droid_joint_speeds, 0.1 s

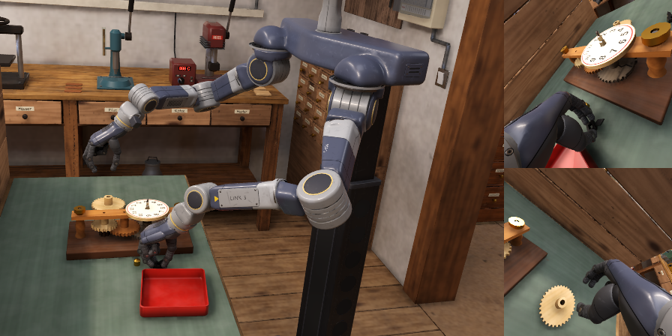R joints 63 60 -84 94 35 -69 43, 551 -305 140, 0 0 -100, 98 -21 0, 38, tips 15 21 125, 24 73 125, 7 73 125, -10 40 66, -21 39 59. L joints 42 65 -109 87 52 -35 20, 503 78 35, 0 0 -100, -75 67 0, 15, tips 15 -31 124, 23 -60 125, 6 -60 125, -10 -42 56, -22 -42 51. Torso joints 693. Base. Camera 870 1187 777, -44 -81 -38, -89 45 9

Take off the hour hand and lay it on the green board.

[0.00, 0.00, 0.00, 0.00, 0.00, 0.00, 0.00, 0.61, 0.000, 0.000, 0.000, 0.000, 0.000, 0.000, 0.000, 0.000, 0.000, 0.000, 0.000, 0.000, 0.000, 0.000, 0.000, -0.01, -0.06, -0.02, -0.06, -0.04, 0.05, -0.02, 0.99, -0.003, 0.015, 0.005, 0.000, 0.000, 0.000, 0.000, 0.000, 0.000, 0.004, -0.011, -0.007, 0.000, 0.000, 0.000, 0.000, 0.000, 0.000, 0.00]
